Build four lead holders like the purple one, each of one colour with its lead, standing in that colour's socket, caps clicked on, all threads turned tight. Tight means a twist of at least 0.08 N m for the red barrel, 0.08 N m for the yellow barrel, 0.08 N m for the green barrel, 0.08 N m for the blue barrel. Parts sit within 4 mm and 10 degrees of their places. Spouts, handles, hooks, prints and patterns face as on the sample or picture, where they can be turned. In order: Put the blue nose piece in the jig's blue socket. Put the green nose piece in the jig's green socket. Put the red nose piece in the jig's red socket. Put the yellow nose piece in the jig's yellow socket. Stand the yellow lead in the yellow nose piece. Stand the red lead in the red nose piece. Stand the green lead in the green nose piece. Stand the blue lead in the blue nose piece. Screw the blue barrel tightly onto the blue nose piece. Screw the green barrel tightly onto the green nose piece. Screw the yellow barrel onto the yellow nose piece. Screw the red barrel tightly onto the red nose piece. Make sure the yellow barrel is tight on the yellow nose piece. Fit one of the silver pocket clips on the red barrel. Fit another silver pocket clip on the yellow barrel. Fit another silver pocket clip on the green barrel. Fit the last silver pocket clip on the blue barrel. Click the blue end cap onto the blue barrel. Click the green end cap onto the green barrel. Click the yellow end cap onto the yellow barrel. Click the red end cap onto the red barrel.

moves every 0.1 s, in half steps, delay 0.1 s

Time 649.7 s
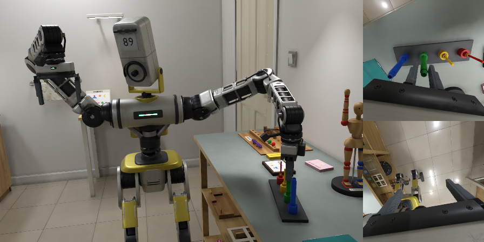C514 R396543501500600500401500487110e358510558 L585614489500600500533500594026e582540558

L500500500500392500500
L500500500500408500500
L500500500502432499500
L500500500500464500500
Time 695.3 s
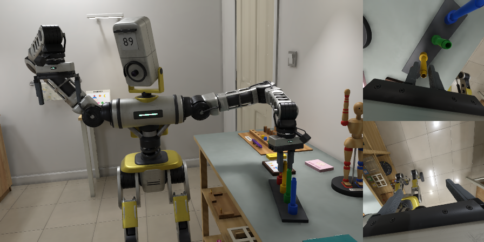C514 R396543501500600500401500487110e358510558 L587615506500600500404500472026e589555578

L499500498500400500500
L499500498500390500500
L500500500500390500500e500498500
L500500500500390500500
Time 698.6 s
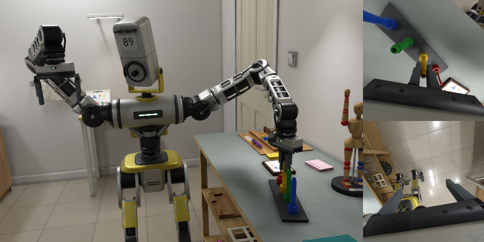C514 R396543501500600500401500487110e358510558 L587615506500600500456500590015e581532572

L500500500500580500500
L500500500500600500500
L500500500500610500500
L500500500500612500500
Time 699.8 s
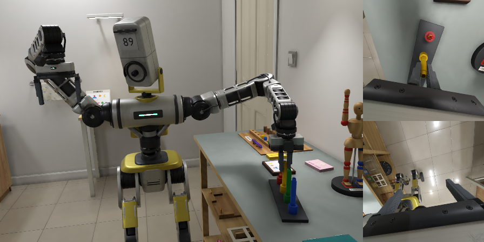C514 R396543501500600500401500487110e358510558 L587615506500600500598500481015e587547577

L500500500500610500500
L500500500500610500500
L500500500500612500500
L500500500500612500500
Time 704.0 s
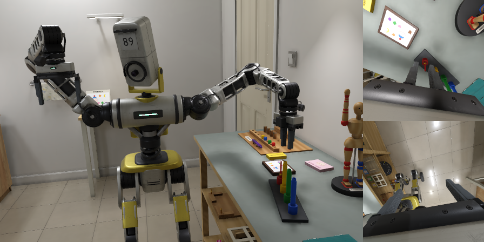C514 R396543501500600500401500487110e358510558 L598602533500600500549500413026e577536602

L529506577500390500500
L529506577500390500500
L531506578500390500500
L531506578500390500500
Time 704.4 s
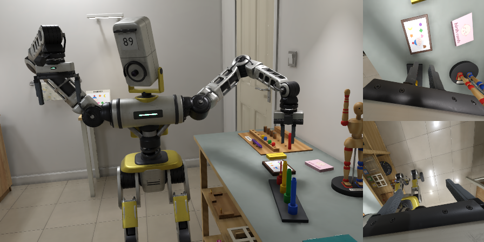C514 R396543501500600500401500487110e358510558 L604604550500600499597500478026e568527610

L529506577501390502500
L529504577501390502500
L531504578502390499500
L529506580502390499500
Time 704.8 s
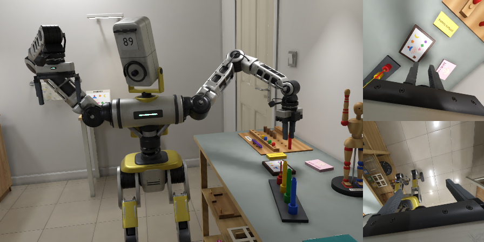C514 R396543501500600500401500487110e358510558 L611605567500600499582501557026e561521612

L529506577500388500500
L529506577500388500500
L529506577500390500500
L529506577500392500500
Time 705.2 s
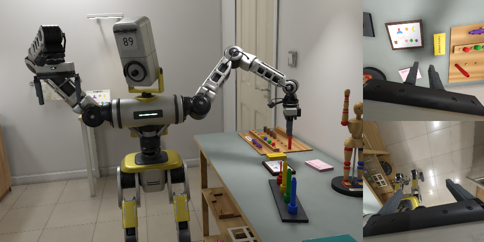C514 R396543501500600500401500487110e358510558 L617606584500600499512501599026e558517610

L529506577501392502500
L526506569501400502500
L523506559502418499500
L523506559502428499500
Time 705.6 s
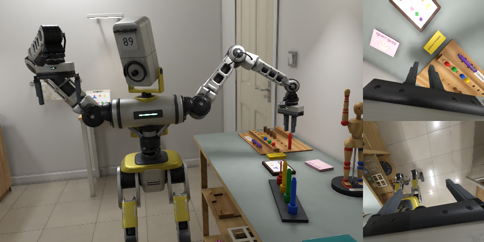C514 R396543501500600500401500487110e358510558 L623607601500600499437500578026e561517607

L526508569500424500500
L527510571500418500500
L524512561500414500500
L517512543500424500500
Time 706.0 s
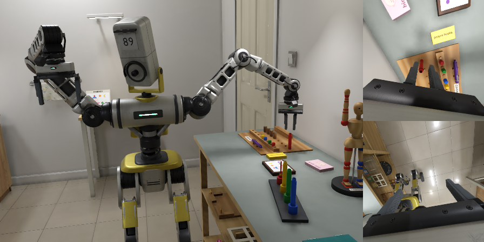C514 R396543501500600500401500487110e358510558 L629609615500600499405500530026e565521605

L509512524501446502500
L503510510501470502500
hold
hold
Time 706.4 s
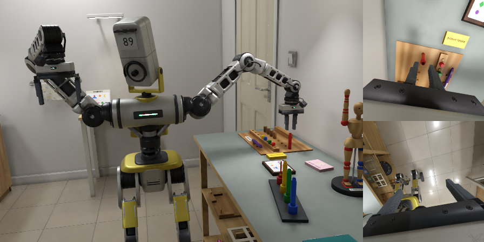C514 R396543501500600500401500487110e358510558 L631611621500600500401499487026e569524603

hold
hold
hold
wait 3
L500518500
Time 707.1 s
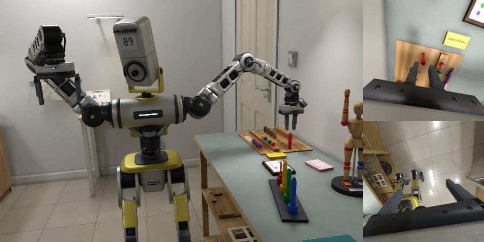C514 R396543501500600500401500487110e358510558 L631611621500600500401500487026e569524603

L501536502502500499500
L500548500
L500548500
L500540500
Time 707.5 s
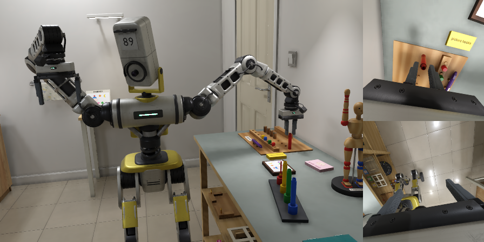C514 R396543501500600500401500487110e358510558 L631619621500600500401500487026e571527604

L501528502
L500514500
L500504500
hold
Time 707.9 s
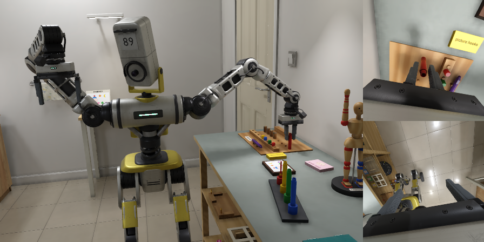C514 R396543501500600500401500487110e358510558 L631625621500600500401500487026e573530604

L500500500500500500483
L500500500
hold
hold
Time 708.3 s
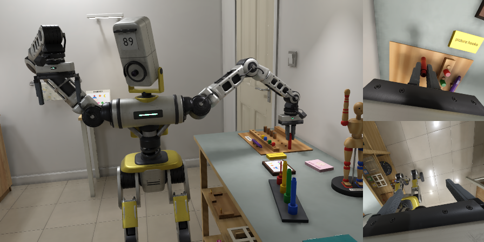C514 R396543501500600500401500487110e358510558 L631625621500600500401500487015e573530604

hold
L500500500500500500493
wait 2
L502480499
L506458495
L521446475500504500500
L533444449500506500500
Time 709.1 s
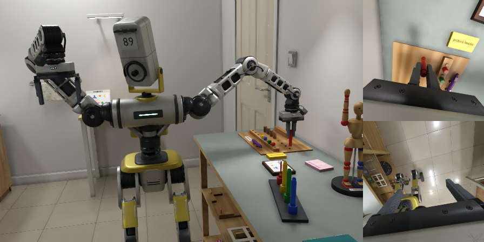C514 R396543501500600500401500487110e358510558 L632619620500600500401500487015e572528603

L524442434500506500500
L501440429500506500500
L473444426497508500500
L454454422497510500500
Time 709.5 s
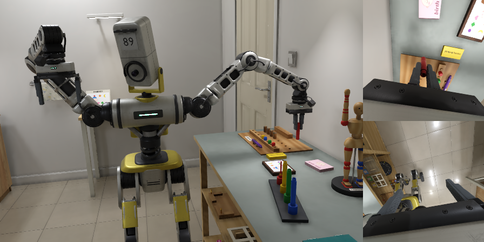C514 R396543501500600500401500487110e358510558 L635606606501600501400501493015e571522596

L446464415500510500500
L447474414500508500500
L460484429498504501500e469470481
L469492450498502504500e480498545
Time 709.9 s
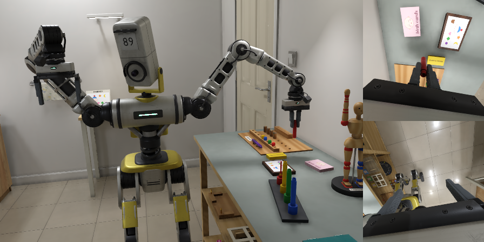C514 R396543501500600500401500487110e358510558 L624599588501600501400501499015e561510589

L478494461498502501500e486514581
L482492463499502498500e491516567
L476488452500502500500e494512543
L463488430500504500500e496510529
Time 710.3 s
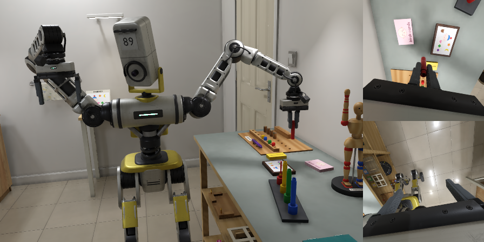C514 R396543501500600500401500487110e358510558 L619597579501600500400501501015e557511600

L453486412500504500500e500510518
L450486404500504500500e509514514
L450488404498504501500e520520509
L450488404498504501500e531528503
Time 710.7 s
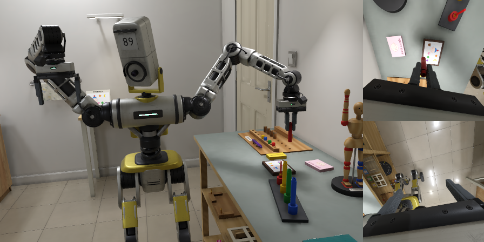C514 R396543501500600500401500487110e358510558 L609594560501600501400501504015e557513604

L451488406e535526489
L451490406500504500500e530512467
L451494406498506501500
L451498408498506501500
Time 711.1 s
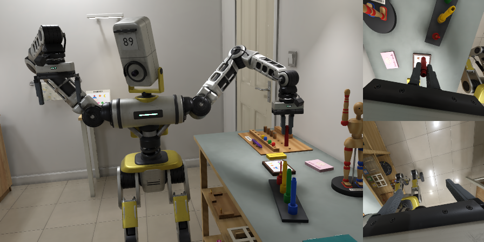C514 R396543501500600500401500487110e358510558 L598591539501600501400501507015e564517601

L457502419498506501500
L468506439498506501500
L481508461498504501500
L491510479
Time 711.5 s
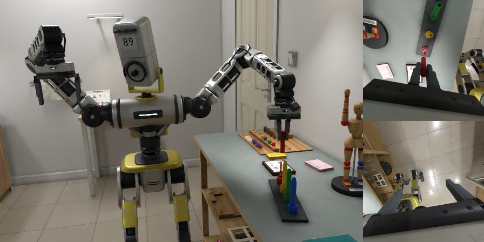C514 R396543501500600500401500487110e358510558 L590592524500600500401500511015e567516590

L495508491500502500500
L499504498
hold
hold
hold
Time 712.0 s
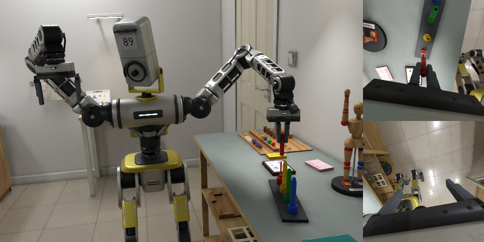C514 R396543501500600500401500487110e358510558 L589593522500600500401500513015e568516587

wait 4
L499520506
L500540510
L502542509
L502538506
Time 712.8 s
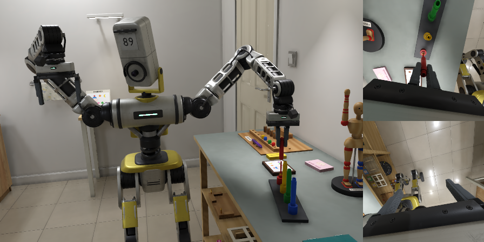C514 R396543501500600500401500487110e358510558 L589599523500600500401500512015e569517587

L498540501
L500544500
L502544499
L502540499
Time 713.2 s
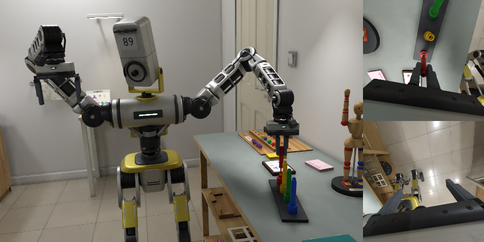C514 R396543501500600500401500487110e358510558 L589608524500600500401500512015e571519586

L499532498
L500522500e511512494
L500510500e507508499
hold
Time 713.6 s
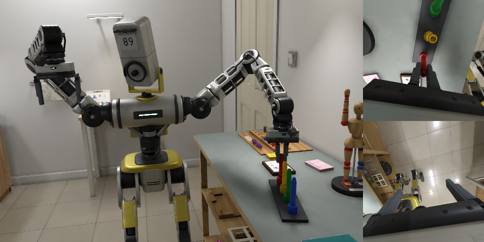C514 R396543501500600500401500487110e358510558 L589614524500600500401500513015e574522583

hold
L500504500500526500500
L500504500500556500500
L500504500500584500500
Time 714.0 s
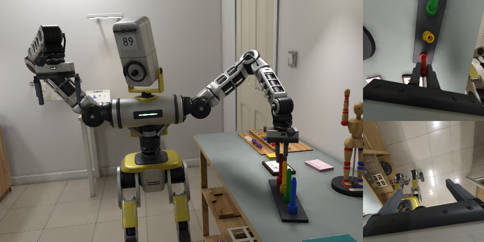C514 R396543501500600500401500487110e358510558 L589614524501600500403500525015e574523584

L500504500501602502500
L500504500501610502500
L500504500501612502500
L500504500500614500500
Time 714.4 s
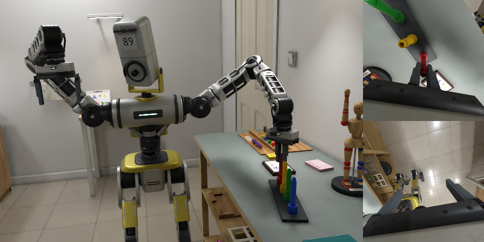C514 R396543501500600500401500487110e358510558 L589614523500600501446500584015e578529587

L500504500500614500500
L500504500501612502500
L502504499501612502500
L500504500500614503500
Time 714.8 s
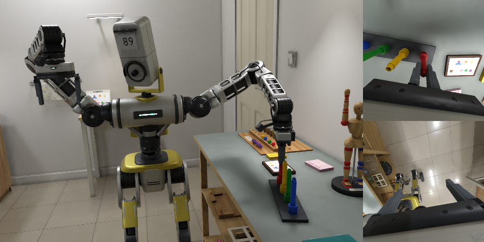C514 R396543501500600500401500487110e358510558 L589614523501600501526499597015e580534590

L501504502500614503500
L500504500500612500500
L500504500500612500500
L500504500501614502500
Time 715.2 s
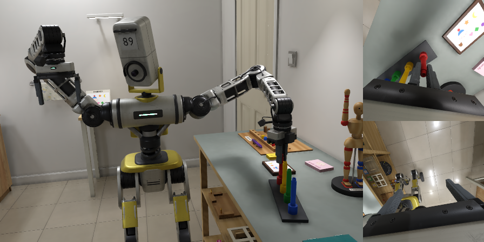C514 R396543501500600500401500487110e358510558 L589614523501600500589499545015e582539592

L500504500501614502500
L500504500501612502500
L500504500500612500500
L501504502501612502500
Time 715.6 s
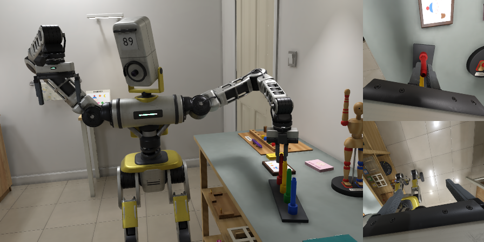C514 R396543501500600500401500487110e358510558 L589614523501600501594500465015e583543593

L501504502501614502500
L500504500501614502500
L500504500500612500500
L500504500501612502500
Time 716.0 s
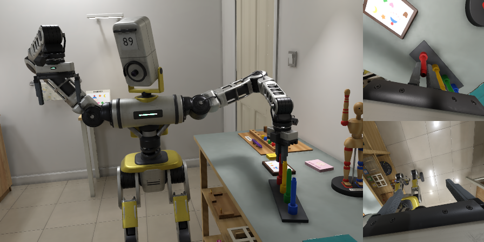C514 R396543501500600500401500487110e358510558 L589614523501600501536500407015e584545594

L502504499501614502500
L503504500501614502500
L501504502500612500500
L500504500500612500500
